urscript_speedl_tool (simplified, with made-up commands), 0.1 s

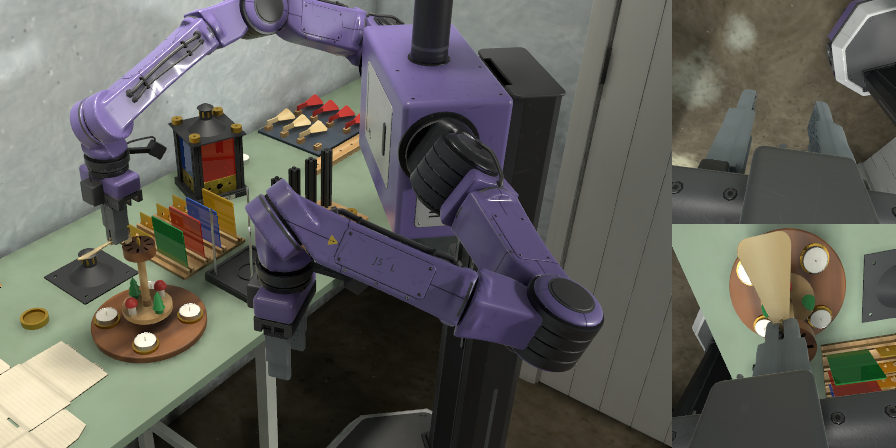R -350 761 1111, -2 100 -2, -79 0 62, 2. L -50 716 775, 0 100 0, 29 0 96, 46. Base. Camera 986, 1 55 83, 100 -2 0

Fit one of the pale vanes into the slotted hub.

right: speedl(in_tool([0.000, 0.001, 0.021, 0.00, 0.00, 0.00]), a=5)
right: rq_move(254)
left: speedl(in_tool([0.000, 0.000, 0.000, 0.00, 0.00, 0.00]), a=5)
left: rq_move(131)
set_base([0.000, 0.000, 0.00])
